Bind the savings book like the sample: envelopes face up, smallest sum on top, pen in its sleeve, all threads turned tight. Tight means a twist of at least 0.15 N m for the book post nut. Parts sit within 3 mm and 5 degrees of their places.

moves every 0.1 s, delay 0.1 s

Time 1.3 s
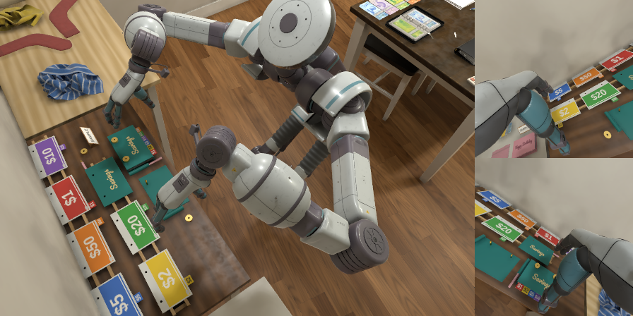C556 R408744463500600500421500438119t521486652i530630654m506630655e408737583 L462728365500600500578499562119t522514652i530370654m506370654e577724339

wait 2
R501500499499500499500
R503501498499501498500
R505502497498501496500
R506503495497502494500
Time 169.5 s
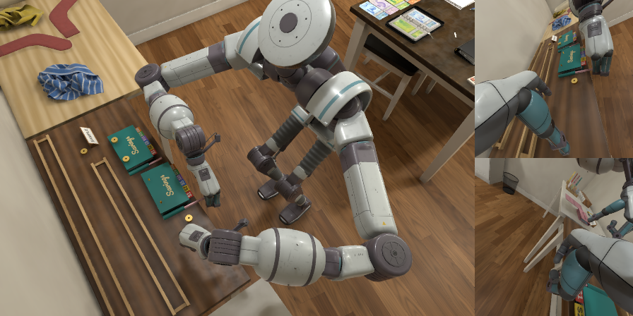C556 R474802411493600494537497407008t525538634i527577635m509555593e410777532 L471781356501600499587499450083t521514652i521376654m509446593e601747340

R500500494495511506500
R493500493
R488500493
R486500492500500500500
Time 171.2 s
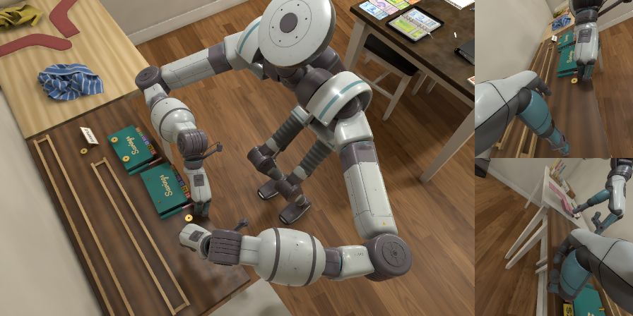C556 R465802404485598490525494403006t524539633i527577635m509555593e410777530 L471781356501600499587499450083t521514652i521376654m509446593e601747340

R497500497501500500500
R497500497
Rt500500501
hold
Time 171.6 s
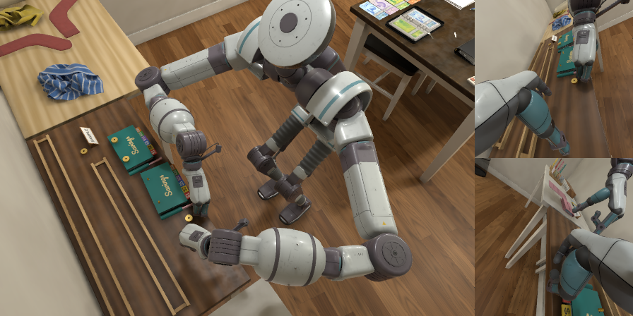C556 R464802403485598491525495403007t524539633i527577635m509555593e410776529 L471781356501600499587499451083t521514652i521376654m509446593e601747340

Rt500499501
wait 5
R502500501t500499500i500501500 L499500502500497500500t500493501i500504500
R505498503 L498501505500494500500t500489501i500507500
R507493504 L497501509500491500500t500487501i500509500
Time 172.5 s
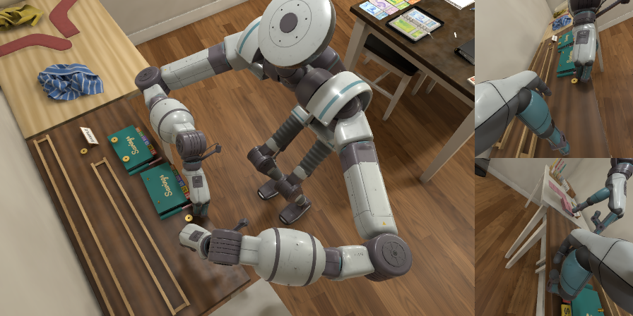C556 R465801403485598491525495403008t524538634i527578636m509555593e410776529 L471781356501600499589499454073t521507653i522381656m509446593e602747340

R506487504 L497501511500489500500t500489500i500507499
R503479501502500496500 L496501513500487501500t500489500i500507499
R498474501505501491500 L495501514500486501500t500489500i500508500
R487471508505505484500 L495501514500486500500t500491498i500509496
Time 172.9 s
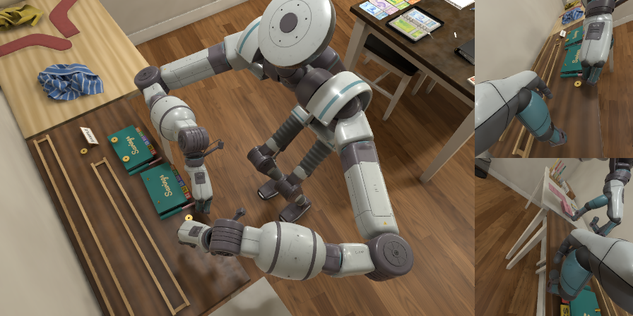C556 R467795404489599492525495403008t524538634i527578636m509555593e409773527 L469781361500600499595499467056t521494653i522390655m509446593e603747341

R476475519503510479500e495493532 L495501515500485500500t501490491i501510490e499496499
R462486532500518476500e499502560 L495501516500485501500t502489484i502510485e499496499
R455497541497524476500e506509578 L495500516499485501500t502490483i502509485
R452504546495527476500e513511587 L495501515500485500500t501493488i502509490
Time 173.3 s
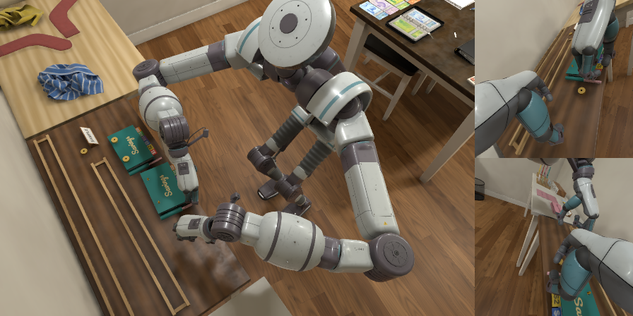C556 R457787412516599495506494400008t524538634i527578636m509555593e408773547 L467782366500600500599500488034t523479641i523405642m509446593e602745340

R452506547495527477500e517506587 L495501515500484500500t501493495i501503496
R452506546495527477500e521500584 L495502515500484500500t500496498i500503499
R454506545495527477500e524493579 L495501515500485500500t500498500i500503500
R458509542496525479500 L495501515500485500500
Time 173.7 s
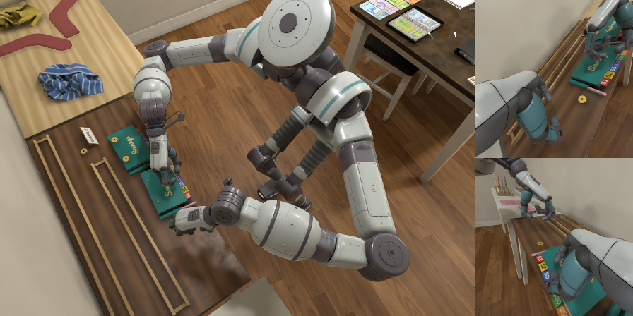C556 R439788430542588478467492406008t524538634i527578636m509555593e415773581 L465782372500600500599500510024t524472633i525411635m509446593e598746340

R465513535497521482500 L495502515499485500500t500498500
R481517518498513489500 L495502515499484500500i500502499m500500499
R495520502499506495500 L494502514500484500500t501500500i500501500m499500500
R502517495 L495502514500485500500t500499500i500499500
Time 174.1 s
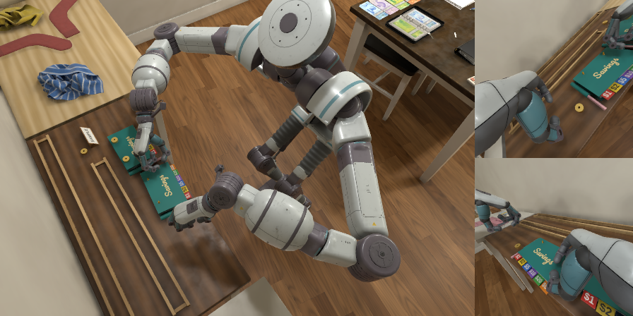C556 R427793440552577463444498417008t524538634i527578636m509555593e421772595 L463782378500600499595500531020t524471633i525414635m509445593e590748340

R501512497 L495503514500485500500i500499500
R501507500 L495505515499486500500m501500500e476501501
R501507500 L495507515499487499500m501500500
R500507499 L495510512500490499500
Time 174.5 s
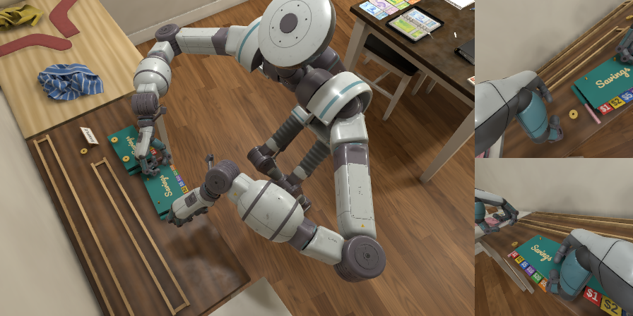C556 R428796439552577463443499418007t526539633i527579635m509555593e421773595 L460784384500600499587501550020t524470633i525413635m508446593e581749340

R500507499t497499501i499500500 L496513509500493500500
L497515506500496500500
Rt496499501 L498514504
Rt496498501 L498513503
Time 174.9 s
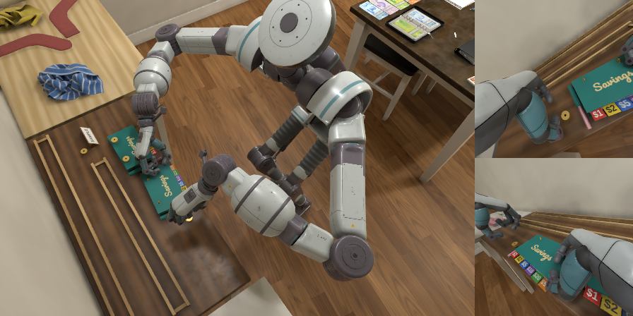C556 R428796439552577463443499418007t526539632i526578635m509555593e421773595 L459789387500600499581500558020t524470633i525413635m509446593e577752341

Ri499501501 L498513502
Rt495498502 L498513502
L498511502
L498508502
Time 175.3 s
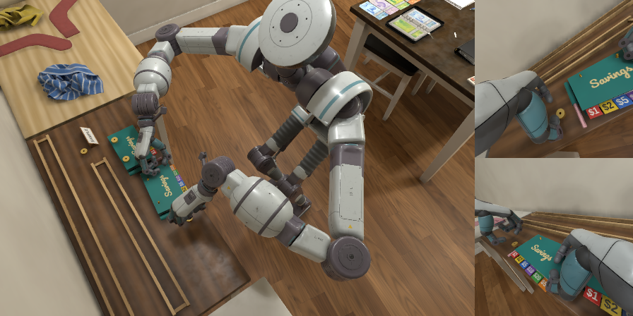C556 R428796439552577463443499418007t526539632i526578635m509555593e421773595 L459794388500600499582500558020t524470633i525413635m509446593e576755341

L499507501
Rt494497502
hold
Ri499501501
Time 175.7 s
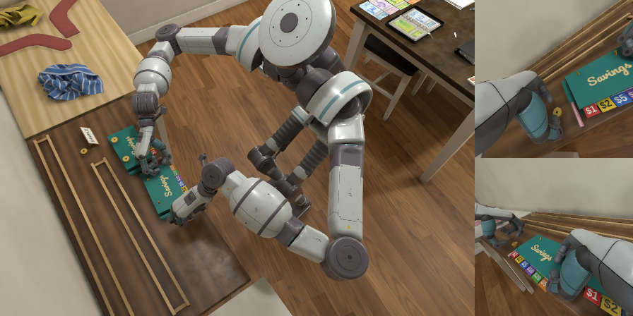C556 R428796439552577463443499418007t525539633i526579635m509555593e421773595 L459796389500600499582500558020t524470633i525413635m509446593e576756341

hold
Rt494496503
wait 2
L498501500
Rt493495502
hold
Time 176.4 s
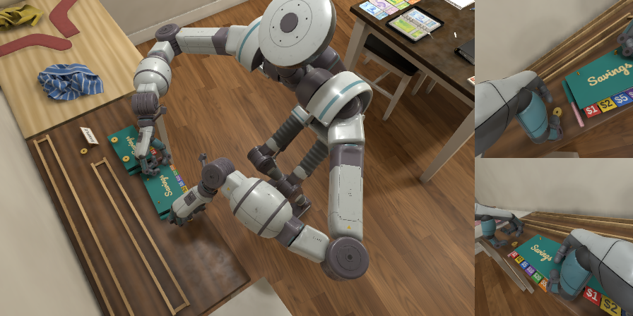C556 R428796439552577463443499418007t525539633i526579636m509555593e421773595 L458796389500600499582500558020t524470633i525413635m509446593e576756341

Rt493495503
hold
hold
Rt494495503
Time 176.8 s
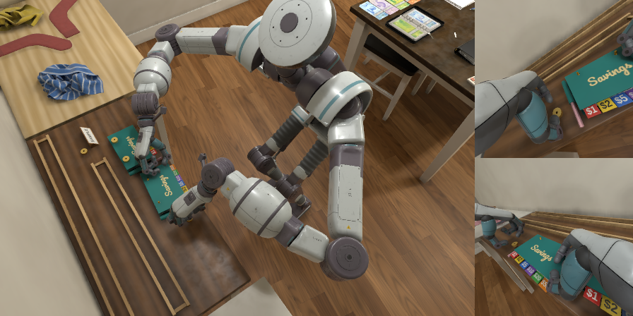C556 R428796439552577463443499418008t524538633i526579636m509555593e421773595 L458796389500600499582500558020t524470633i525413635m509446593e576756341

Ri500500499
L500504499
L500512498e503501500
Rt493494503 L500517498
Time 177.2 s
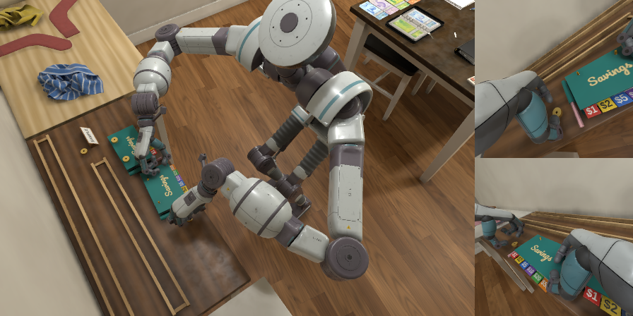C556 R428796439552577463443499418008t524538633i526579635m509555593e421773595 L459797389500600499582500558020t524470633i525413635m509446593e576756341

L499516499
L499512500
L499508500
L499505499
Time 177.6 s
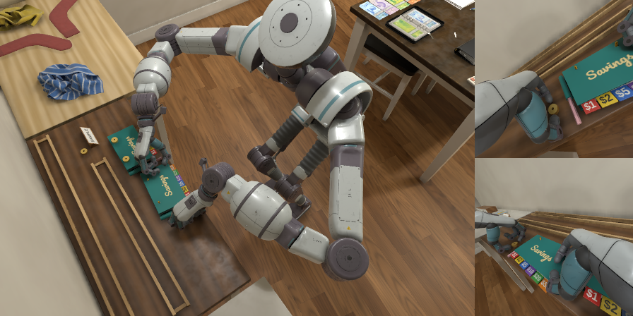C556 R428796439552577463443499418009t524538633i526579635m509555593e421773595 L459802388500600499582500558020t524470633i525413635m509446593e577758342

hold
hold
Li500500501
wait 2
L499502500
L499504500
Rt494494503 Li499499501
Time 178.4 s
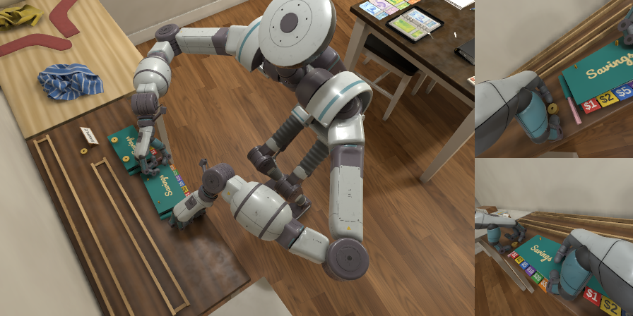C556 R428796439552577463443499418009t524538633i526579635m509555593e421773595 L458803388500600499582501558020t524470633i525414635m509446593e577758342

hold
L500503500
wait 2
L499502500t500497500i500503501
Rt494494502 L499500500t500493500i501506500
Lt500490500i501510500
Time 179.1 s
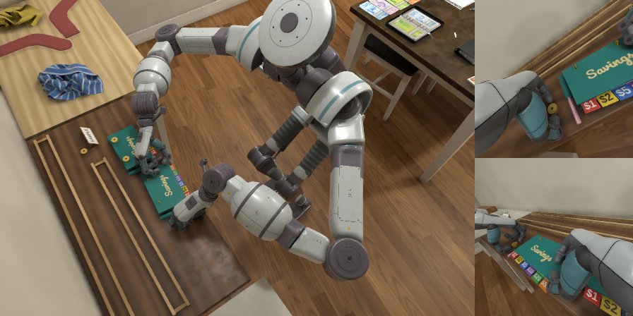C556 R428796439552577463443499418009t524538633i526579635m509555593e421773595 L458803388500600499582501558018t524468633i525415635m509446593e577758342

Rt494495502 Lt500490500i501511500
Rt494495501 Lt500498500i500500499
Rt494496501 Lt500503498i500501498m500500499
Rt494496502 L500498500t501500497i501504497m500501496
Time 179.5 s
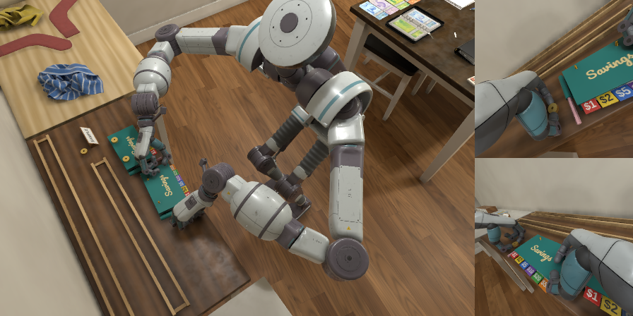C556 R428796439552577463443499418009t524537632i526579635m509555593e421773595 L459802388500600499582500558009t524463634i526420636m509446593e577758342

Rt498498502 L499494500t501497497i501507497
Rt499498501i500499500m500500499 L499491499i501505498m500500496
Rt500501500i501495498m500500497 L499490499t500494498i501507498m500500496
Rt500505499i501492497m500499496 L500483499m500500496
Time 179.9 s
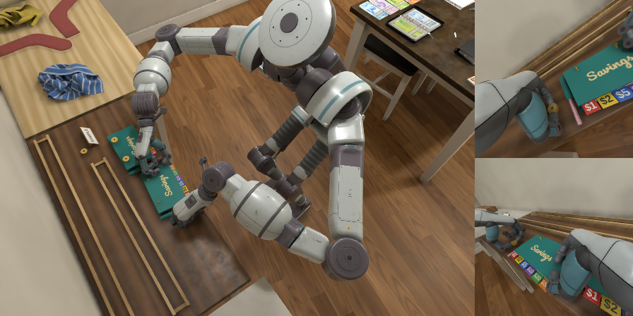C556 R428796439552577463443499418009t525537632i526579635m509555593e421773595 L459800388500600499582500558009t525464632i526422634m509446588e577757341

Rt500506499i501492498m500500496 L499477500500499500500t500494499m500500496e495486498
Rt499505500i501496499m500500496 L495471503500491500500t501493498i501507498m500500496
Rt498502501i500501501m500500496 L491472506500482500500m500500496
Rt498500502i499504502m500500496 L486481510500472500500m500500496
